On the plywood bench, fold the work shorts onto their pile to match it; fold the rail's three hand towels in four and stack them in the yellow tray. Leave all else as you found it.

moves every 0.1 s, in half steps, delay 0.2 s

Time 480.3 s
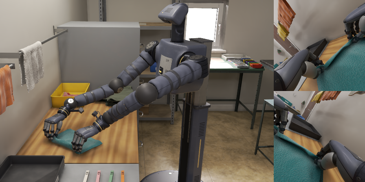C519 R390675565483588455456452424002t517534625i521551626m504550626r488548620l473549610e469631651 L427675539460589477569546556000t515464624i524449626m504449627r489455620l472451609e511596519

R493492489498500500500t499514496i500497498m500500498r500506501l500505500 L493492491t501489497i496502498m500500498r499492501l499495500
R495494493t498501499i500508500m500510499r500510501l499511500 L497496495t500501500i498492500m500492499r499487501l500490500
R496496497t497504499i500504500m500505499r500506501l499507500 L497496495t500499500i498495500m500495499r500491501l500493500
R498498498t497497499i500513499m500510499r500510501l500509500 L497498495t501506500i499491499m500491499r500491500l500492500
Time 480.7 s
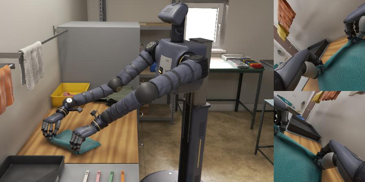C519 R388673562483587454456452424003t517534625i521552626m504552626r488552621l472552610e468628648 L425673537460589477569546556002t515464624i522447626m504446626r488450621l472447609e511595519

R499498496t498498500i500507498m500504500r500504501l501505500 L497498495t500504500i499494499m500496499r500496500l500495500
R497498495t499492500i500509498m500507500r500508500l500507500 L499498496t500509500i499492499m500493500r500492500l500492500
R497494495t500496500i500502500m500502500r500503500l500505500 L497494494t500504500i500497500m500497500r500495500
R495480491t501493500i500504501m500506500r500507500l500507500 L495482491t500506500i500495500m500495500r500493500l500493500
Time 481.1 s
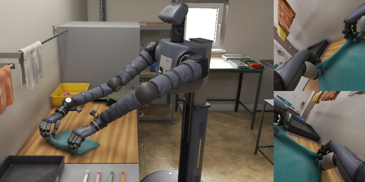C519 R388673562483587454456452424013t515534624i521563625m504561625r488561622l472562610e468627647 L424673536460589477569546556014t515467624i521438625m504438625r488440621l472439609e511595518

R493468489m500504500 L493468489i501497501m500496500l500495500e501474492
R495458491t500494500i500504500m500506500r500506500l500506500 L495456493t500505500i500495500m500495500r500495500l500494500
R496452497t500497500i500502500m500503500r500503500l500503500 L498452498i500497500r500496500
R500448502t500496500i500504500m500504500r500504500l500505500 L502450500t500504500i500496500m500496500r500496500l500496500
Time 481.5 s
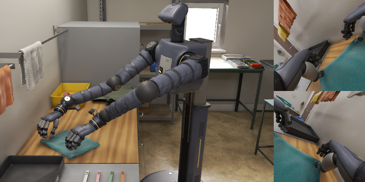C519 R386668560483587454456452424026t515526624i521568626m504568625r488568622l472570610e466625646 L423668534460589477569546556027t515474624i521432625m504432625r488432621l472430609e512590517

R503448505t500497500m500503500 L502448502t500504500i500497500m500496500r500496500l500497500e506464489
R505458507t500497500i500503500m500503500r500503500 L503456505r500498500
R505468507t500498500 L503468506m500499500
R501484504 L503484505
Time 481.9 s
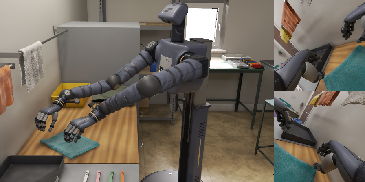C519 R386657560483587454456452424035t515522624i521572626m504572625r487573622l472575610e465626651 L423657534460589477569546556036t515479624i521428625m504427625r488427621l472425609e513584514

hold
R500500500 L500500500
hold
R502500500
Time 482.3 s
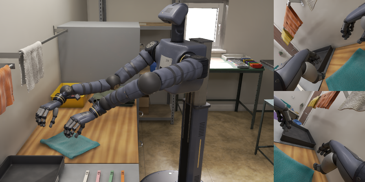C519 R387654561483587454456452424037t515521624i521573625m504573625r487574622l472575610e465626652 L424654535460589477569546556038t515480624i521427625m504427625r488426621l472425609e513583514

R505500497 L505500497 B501500499
R507500495500498500500 L508500497 B502500496
R509500493 L511500495500498500500 B503500493
R511500493500498500500 L513500494 B504500489
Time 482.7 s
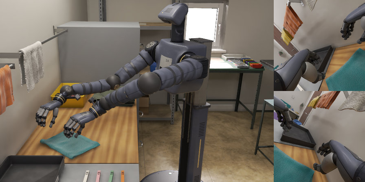C519 R387654561483587454456452424037t515521624i521573625m504573625r487574622l472575610e464626652 L424654535460589477569546556038t515480624i521427625m504427625r488426621l472425609e513583513

R516500490500498500500 L517500492500498500500 B506500487
R523500483500496500500 L524500489500496500500 B507500484
R526500475500494500500 L531500482500494500500e517492482 B508500483
R529500470500494500500 L536500477500494500500e519492480 B509500481
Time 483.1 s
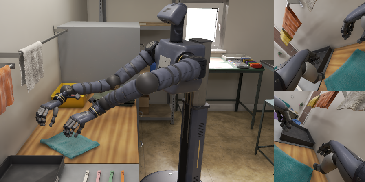C519 R386654564482587454455452425037t515521624i521573625m504573625r487574622l472575610e464627655 L422654537460589477570546555038t515480624i521427625m504427625r488426621l472425609e509583512

R533500464500494500500 L538500473500494500500e524492475 B510500479
R536498461500492500500e506502489 L542502472500492498500e526496475 B510500477
R538502459500492500500e506502487 L545502468500492498500e528496474 B510500477
R539498455500492500500 L545498466500492500500e528496474 B510500477
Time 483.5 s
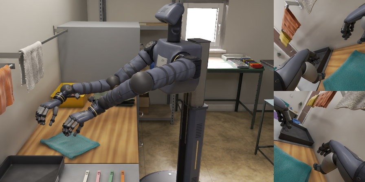C519 R385654566482587455454452425037t515521624i521573625m504573625r487574622l472575610e464629657 L421654539459589478571546554038t515480624i521427625m504427625r488426621l472425609e503581510

R543502452500490500500 L550500463500490500500e530500472 B511500477
R539498451500490500500 L550500463500490500500e530500472 B511500476
R539500451500492500500 L548502462500492500500e532498470 B510500477
R537500453500492500500 L543500464500492500500e532494470 B510500478
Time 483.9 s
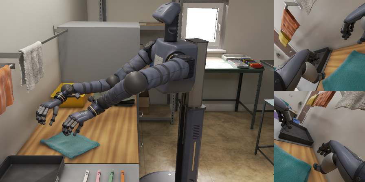C519 R385654567482587455454452426037t515521624i521573625m504573625r487574622l472575610e463629658 L421654539460589478571545554038t515480624i521427625m504427625r488426621l472425609e497581506

R537498451500490500500 L545498464500490500500e530496474 B509500480
R535498452500490500500 L543498464500490500500 B509500481
R532500456500492500500 L539500465500492500500 B508500484
R528500459500494500500 L535500469500492500500 B507500486
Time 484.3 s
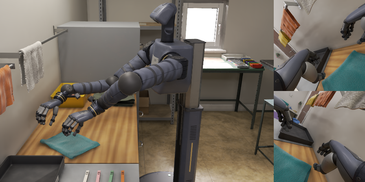C519 R385654566482587455454452425037t515521624i521573625m504573625r487574622l472575610e463629658 L421654539459589478571545554038t515480624i521427625m504427625r488426621l472425609e492580503

R523500463500494500500 L530502474500494498500 B505500488
R520498471500494500500 L525500477500494500500 B504500491
R517498476500494500500 L521498481500494500500 B502500494
R511498477 L516500484e509494493
